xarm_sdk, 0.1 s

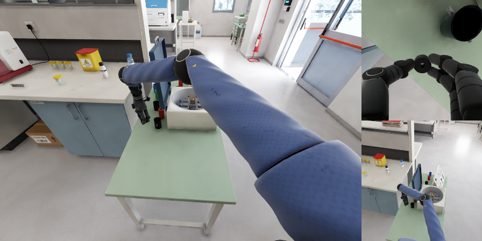R 970 98 75, 0 -1 -100, -86 -52 0, 25, tips 0 -25 176, 15 22 178, -15 22 178. Base. Head -11 40. Camera 143 -17 738, 75 -15 -65, -19 -98 0
arm.set_servo_cartesian([969.6, 98.2, 74.9, 180.0, -0.5, -58.9])
arm.set_gripper_position(139)
arm.move_thumb(0.0, -25.1, 176.1)
arm.move_index(15.2, 22.0, 177.6)
arm.move_middle(-15.2, 22.4, 177.8)
base.move(0.0, 0.0, 0.0)
head.move(-11.0, 40.0)

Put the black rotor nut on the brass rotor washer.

arm.set_servo_cartesian([938.2, 94.4, 94.7, 180.3, -0.8, -57.2])
arm.set_gripper_position(56)
arm.move_thumb(0.0, -11.6, 171.4)
arm.move_index(15.2, 10.3, 173.8)
arm.move_middle(-15.2, 11.8, 174.2)
base.move(0.0, 0.2, 0.0)
head.move(-10.9, 40.0)
